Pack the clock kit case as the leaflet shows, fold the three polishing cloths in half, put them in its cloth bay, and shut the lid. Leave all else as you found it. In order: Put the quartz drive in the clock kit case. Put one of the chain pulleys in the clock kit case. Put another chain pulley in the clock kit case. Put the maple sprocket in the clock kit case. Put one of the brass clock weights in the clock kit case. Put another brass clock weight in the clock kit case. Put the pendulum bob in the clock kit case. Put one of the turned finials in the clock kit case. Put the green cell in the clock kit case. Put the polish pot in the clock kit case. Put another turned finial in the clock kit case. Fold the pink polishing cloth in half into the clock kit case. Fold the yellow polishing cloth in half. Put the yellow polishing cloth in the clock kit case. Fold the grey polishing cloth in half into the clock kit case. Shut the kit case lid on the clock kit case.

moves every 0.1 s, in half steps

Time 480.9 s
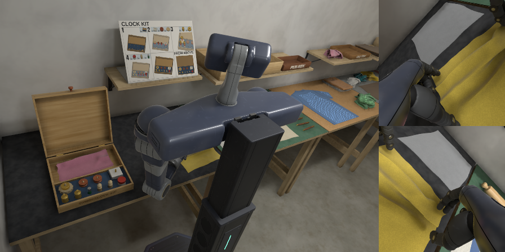C536 R567737544499600501434499575043t515518624i524575625m506576625r490540566l479539560e583708453 L525738519500600501535501406070t515511623i515396624m506456576r490459566l478461560e497706427

Lm500500497
L498500498500498500500t500496501i500503501
L498500498502492500500t500487501i500512501
L498498498502486500500t500484501
L500498498502490500500t500487500i500512500
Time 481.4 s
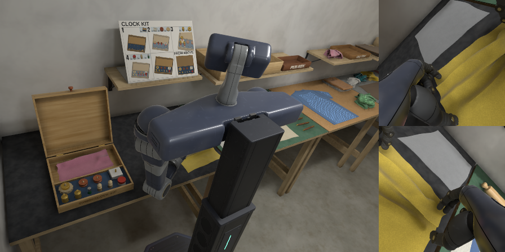C536 R567737544499600501434499575043t515518624i524575625m506576625r490540566l479539560e583708453 L524738519499600502541502409051t515498625i515407625m506456574r490459566l478461560e498706427

Lt500489500i500512500
L498500498t500487500i500513500
Lt500486500i500512500
Lt500488500i500512500
L496498497t500491500i500512500
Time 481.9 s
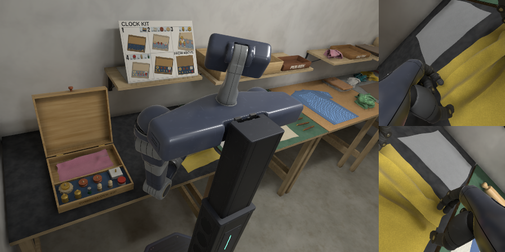C536 R567737544499600501434499575043t515518624i524575625m506576625r490540566l479539560e583708453 L524738519499600502541502409025t515480625i515425625m506456574r490459566l478461560e498706427

Lt500502500i500501500
Lt500494499i500507499m500500499r500500499l501500499
Lt500497500i500503500m501500500r500501500l501500500
L498500498m500500501
Li500502500m500500501
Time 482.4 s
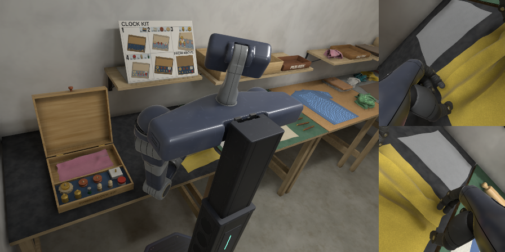C536 R567737544499600501434499575043t515518624i524575625m506576625r490540566l479539560e583708453 L524738519499600502541502409017t515476624i516432625m506456574r490460566l479461560e497706427

Lt501489498i501511498m500500498r500500498l500500498
L498498498t500497499i500503499m500500499r500499500l500501500
Lt499500500i499498500m500500501
Lt499505501i499494501m500500501r500500501l500500501
L498500498
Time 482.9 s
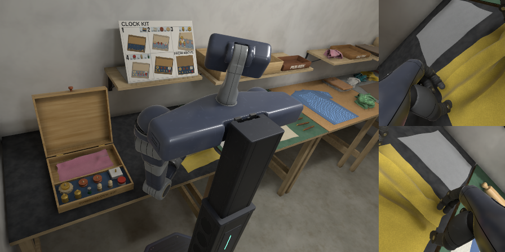C536 R567737544499600501434499575043t515518624i524575625m506576625r490540566l479539560e583708453 L524738519499600502541502409014t515474624i515433625m506456574r490460566l479461559e497706427

hold
L496498497
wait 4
L498500498
hold
hold
hold
L500506498
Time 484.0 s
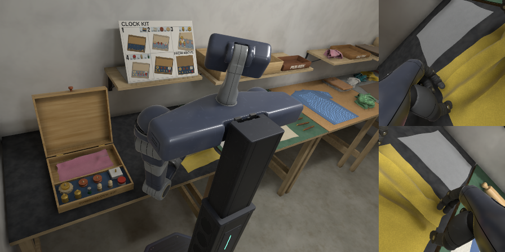C536 R567737544499600501434499575043t515518624i524575625m506576625r490540566l479539560e583708453 L523738519499600502541502409015t515474624i515433625m506456574r490460566l479461559e497706427

L500514498
L501518496
L499516496
L498514498
L500512498
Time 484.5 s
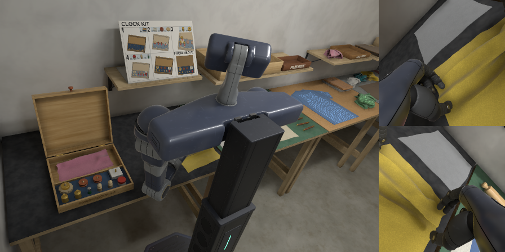C536 R567737544499600501434499575043t515518624i524575625m506576625r490540566l479539560e583708453 L523742519499600502541502409015t515474624i515433625m506456574r490460566l479461559e497707426

L500508498
L500504498
hold
hold
L498502498t501494500i500504500
hold
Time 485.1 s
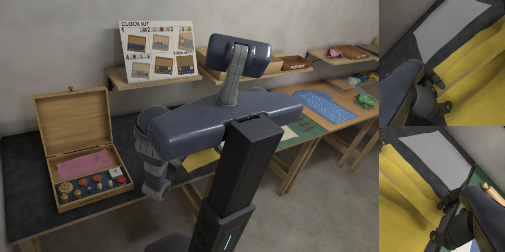C536 R567737544499600501434499575043t515518624i524575625m506576625r490540566l479539560e583708453 L523743519499600502541502409014t515474625i515434625m506457574r490460566l479461559e497707426

Li500504500
Lt500498499i500504500
Li500504500
Li500504500
Lt500499500i500505500
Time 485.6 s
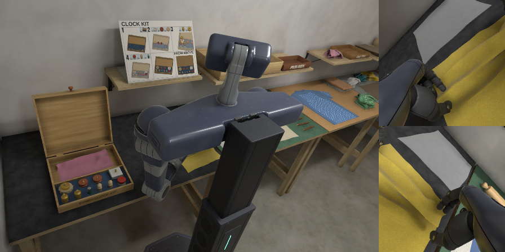C536 R567737544499600501434499575043t515518624i524575625m506576625r490540566l479539560e583708453 L523743519499600502541502409011t514474624i515439626m506457574r490460566l479461559e497707426

Li501505500
Li501506500
Li501507500
Li501508500
Li501509498
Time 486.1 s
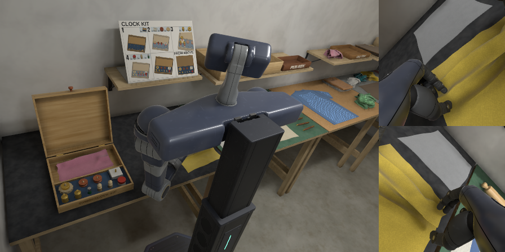C536 R567737544499600501434499575043t515518624i524575625m506576625r490540566l479539560e583708453 L523743519499600502541502409008t515474625i516445627m506457574r490460566l479461559e497707426

Lt500498500i501508498
Lt501493499i501507498
Lt501487498i501509497m500500497r500500497l500500497
Lt502485497i502510496l501500497
Lt502486497m500500497r500500497
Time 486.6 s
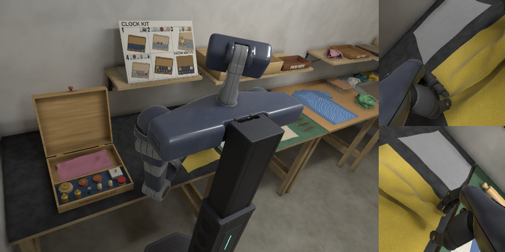C536 R567737544499600501434499575043t515518624i524575625m506576625r490540566l479539560e583708453 L523743519499600502541502409000t515469625i518454624m506456571r490460563l479461557e497707426

Lt501486496i501509496m500500497r500500497l501499498
Li501509496m500500497l501499498
Lm500500497r500500497l500500498
Lm500500497r500500497l500500498
Lm500500497l500500498
Lm500500497r500499497l500499498
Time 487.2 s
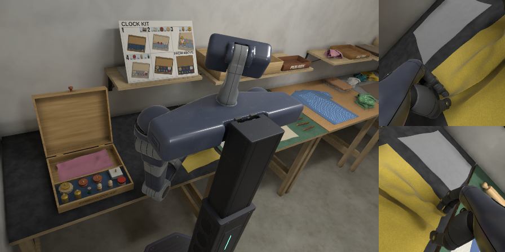C536 R567737544499600501434499575043t515518624i524575625m506576625r490540566l479539560e583708453 L523743519499600502541502409000t515469624i518454624m506456566r490460559l479460553e497707426

L498498498m500500497l500499498
L498494498m500499498
L500488500m500499498r499499499l500499499
L500482500m500499499l500499499
L502478500r500499499
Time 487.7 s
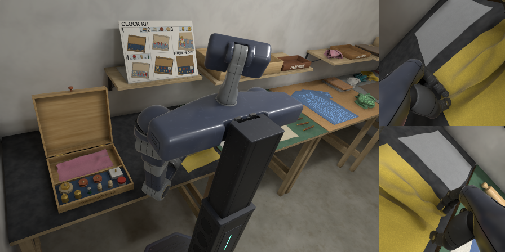C536 R567737544499600501434499575043t515518624i524575625m506576625r490540566l479539560e583708453 L523741519499600502541502409000t515468624i517454624m506455563r490458557l478458551e497707426

L502476500r500498499
L502474500
L500472502
L500472502
L500472500
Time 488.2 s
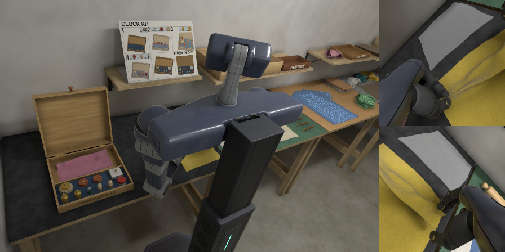C536 R567737544499600501434499575043t515518624i524575625m506576625r490540566l479539560e583708453 L523734520499600502541502409000t515468624i517454624m506455563r490457556l478458551e498706428

L500476500
hold
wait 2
Rt500499500i500502500m500499500
Rt500493502i499509502m499491497
Rt500485502i496520502m499475480
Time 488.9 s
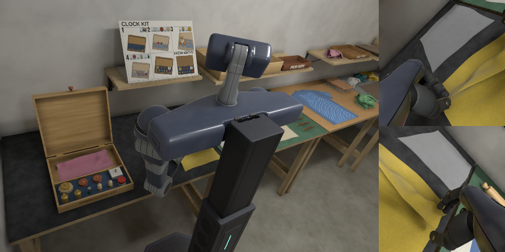C536 R567737544499600501434499575045t515516625i524578626m506574625r490540566l479539560e583708453 L523732520499600502541502409000t515468624i518454624m506455563r490457556l478458551e498706429

Rt500477500i495525499m500469459
Rt500481498i493517497m500478459
Rt500484497i495511497m501492474
Rm501500488
Rm500500493
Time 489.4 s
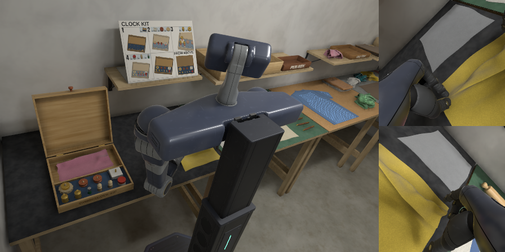C536 R567737544499600501434499575069t515489623i516604624m506543579r490540566l479539560e583708453 L523732520499600502541502409000t515468624i518454624m506455563r490457556l478458551e498706429

hold
Rt500501500i499497501m500500498
Rt500510501i499484502 L500496498
R498498498t500514502i500482502 L498492500
R498496498t500515501 L498488500
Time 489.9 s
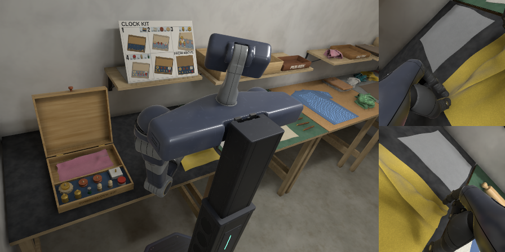C536 R567737544499600501434499575057t515496624i515592626m506544574r490540566l479539560e583708453 L523731521499600502541502409000t515468624i518454624m506455563r490457556l478458551e498706430

R496494499500502500500t500513500i500489500 L498486502
R496494499t500510500i500489500 L498484502
R496496499t500512500i500489500 L496484501
R496496497t500502500i500499500 L496484501
R496494497500502500500t500507499i500495499m500500498r500500498l500500498 L498482502
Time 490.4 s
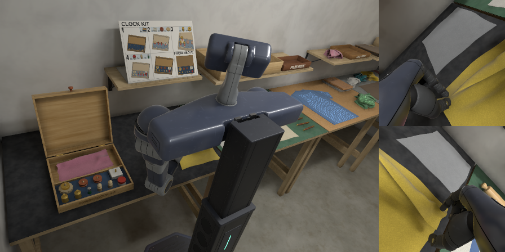C536 R566736544499600500435499576032t515513625i515577626m506544574r490540566l479539560e583708454 L523727522499600502541502409000t514468624i518454624m506455563r490457556l478458551e499705431

R498494500t500502500i500498500m500499500r499500500l500500499 L498482502
R498496500502502500500t500503500m500500501l501500500 L496484501
R496496499i500499500m500500501r500500501l500500501 L496484501
R496494497500502500500t500506499i500494499m500500499r500501499l500500499 L496482499
R496494497t500502500i500501500m500501500r501500500l500500501 L496482499
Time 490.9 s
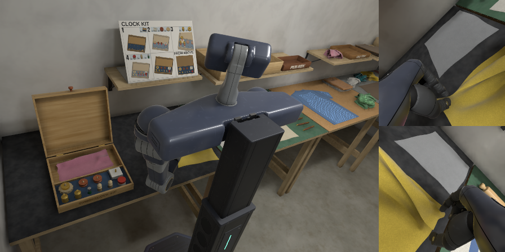C536 R565735545499600501436499577027t515516624i515574625m506543574r490540566l478539559e583708454 L522723522499600502541502409000t514468624i518454624m506455563r490457556l478458551e500704433

R496494499i500502500m500500501 L498484502
R496494499500502500500m500500501r500500501l500500501 L498484502
L496482499
R496496497 L496482499
R496494499 L496482501
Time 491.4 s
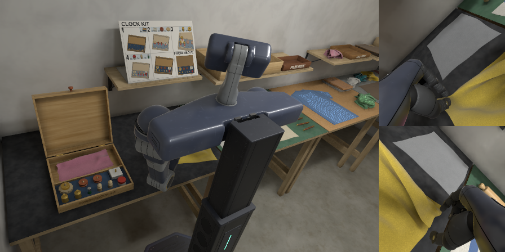C536 R565734545499600501437499578027t515517624i515576625m506543575r490540566l478539560e583708454 L521718523499600502541502409000t514468624i518454624m506455563r490457556l478458551e500703436

R496494499500502500500 L498484500
L498488500
R498496498 L498490500
R498496498 L498492500
L498494498
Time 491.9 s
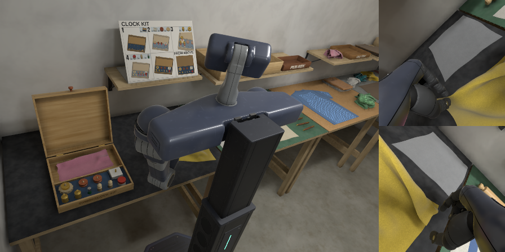C536 R564733545499600500438499578027t515517624i515576625m506543575r490540566l478539560e583708454 L521716524499600502541502409000t514468624i518454624m506455563r490457556l478458551e501703437

hold
hold
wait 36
R497498495
R493498491
R488498486
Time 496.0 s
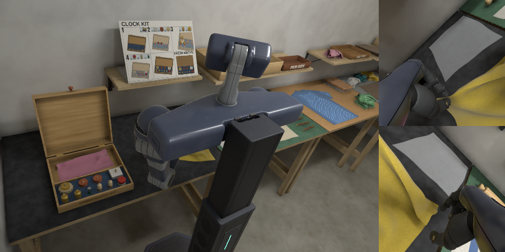C536 R563733545499600500438499578027t515517624i515576625m506543575r490540566l478539560e583708454 L521715524499600502541502409000t514468624i518454624m506455563r490457556l478458551e501703437

R487500482
R485502481
R484504483
R484508483
R484512485
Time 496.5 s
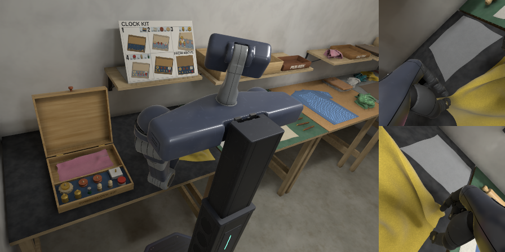C536 R559734541499600500438499578027t515517624i515576625m506543575r490540566l478539560e586707449 L521715524499600502541502409000t514468624i518454624m506455563r490457556l478458551e501703437

R486516488
R489518490
R495520493
R497522495
R499518496
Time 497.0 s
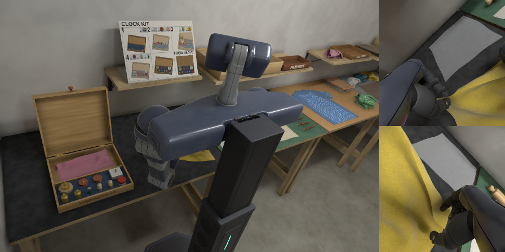C536 R557740539499600500438499578027t515517624i515576625m506543575r490540566l478539560e588706446 L521715524499600502541502409000t514468624i518454624m506455563r490457556l478458551e501703437

R499516496
R498512498
R498506498
R500502498
hold
